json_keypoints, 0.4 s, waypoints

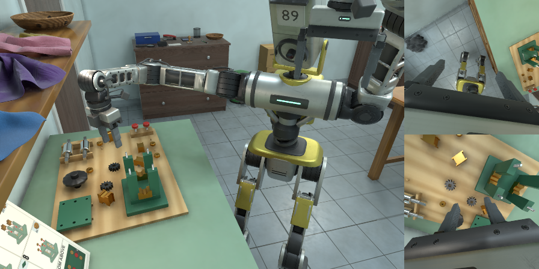R 380 -503 998, -7 8 -99, 20 98 6, 53. L 392 95 1305, 0 0 -100, 0 -100 0, 110. Base. Camera 969 80 1486, -78 -35 -51, -40 91 0
{"right": {"points": [387.4, -512.4, 1117.5, 372.1, -538.8, 995.8, 386.9, -467.7, 1000.3]}, "left": {"points": [392.0, 94.7, 1425.0, 392.1, 29.6, 1305.0, 392.1, 159.6, 1304.9]}, "base": [0.0, 0.0, 0.000]}

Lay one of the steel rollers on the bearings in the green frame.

{"right": {"points": [343.7, -613.5, 1097.9, 346.5, -644.3, 976.3, 331.0, -573.3, 979.8]}, "left": {"points": [391.8, 94.5, 1424.9, 392.0, 29.5, 1304.9, 392.0, 159.5, 1304.9]}}
